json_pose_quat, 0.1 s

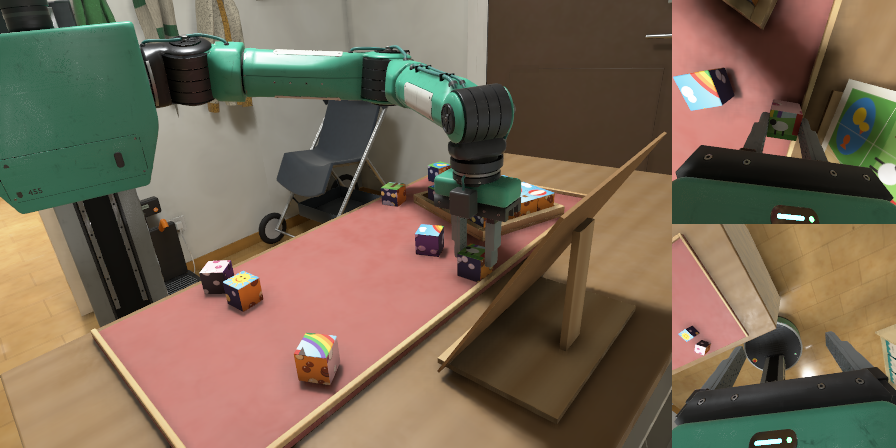R 515 -199 330, 0 0 -100, 0 -100 0, 110. L 621 506 46, -1 1 -100, 95 30 0, 39. Base. Camera 1077 73 385, -83 38 -41, 46 88 -11
{"right": {"position": [0.515, -0.199, 0.330], "rotation": [0.001, 1.000, 0.000, -0.001], "gripper": 0.110}, "left": {"position": [0.621, 0.506, 0.046], "rotation": [0.007, -0.590, -0.807, -0.004], "gripper": 0.039}, "base": [0.000, 0.000, 0.000]}

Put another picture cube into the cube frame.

{"right": {"position": [0.514, -0.199, 0.330], "rotation": [0.000, 1.000, 0.000, -0.001]}, "left": {"position": [0.621, 0.506, 0.055], "rotation": [0.007, -0.590, -0.807, -0.003], "gripper": 0.035}}
